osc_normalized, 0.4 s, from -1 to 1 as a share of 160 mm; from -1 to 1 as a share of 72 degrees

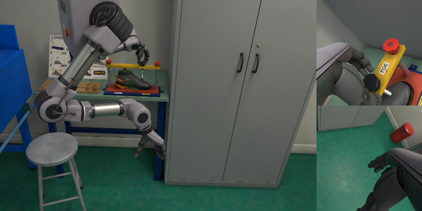R 142 -299 883, -28 -9 -96, 96 6 -29, 96, tips 15 -12 123, 26 105 124, 5 106 125, -16 106 122, -40 102 103. L 423 415 989, 0 -1 -100, -85 -53 0, 46, tips 15 -16 124, 23 -77 125, 5 -78 126, -11 -40 66, -27 -38 59. Base. Camera -258 -1154 1691, 39 76 -51, 90 -43 4

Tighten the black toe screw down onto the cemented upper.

[0.000, 0.000, 0.000, 0.000, 0.000, 0.000, -1.00, 0.000, 0.000, 0.000, 0.000, 0.000, 0.000, 0.000, 0.000, 0.000, 0.000, 0.000, 0.000, 0.000, 0.000, 0.000, 0.008, 0.003, -0.004, -0.001, -0.001, 0.597, 0.17, 0.000, -0.034, 0.001, -0.002, 0.025, 0.006, 0.000, 0.031, 0.000, 0.000, 0.000, 0.000, 0.000, 0.000, 0.000, 0.000, 0.000, 0.000]
